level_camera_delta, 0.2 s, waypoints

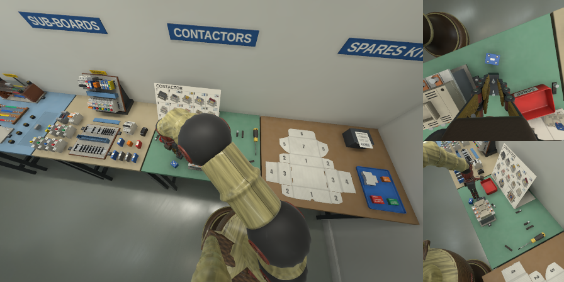R -204 849 377, 0 100 0, -90 0 43, 20. Camera 933, 0 88 47, 100 0 0

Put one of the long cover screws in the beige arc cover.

R500509499
